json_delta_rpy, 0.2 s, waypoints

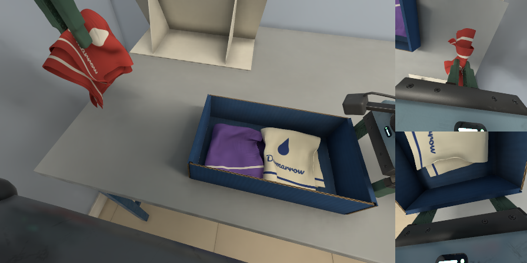R 447 -242 38, 1 0 -100, 100 1 1, 103. L 448 258 224, 8 0 -100, 0 100 0, 10. Base. Head 14 55. Camera 229 17 365, 56 14 -82, 24 -97 0

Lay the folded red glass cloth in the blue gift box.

{"right": {"position": {"x": -0.2, "y": 36.0, "z": 0.1}, "rotation": {"roll": 0.2, "pitch": -0.1, "yaw": 0.0}}, "left": {"position": {"x": 0.1, "y": 0.2, "z": 0.0}, "rotation": {"roll": 0.0, "pitch": 0.1, "yaw": 0.0}, "grip": 0.05}, "base": {"forward": 0.0, "left": -0.1, "turn_left": 0.0}}
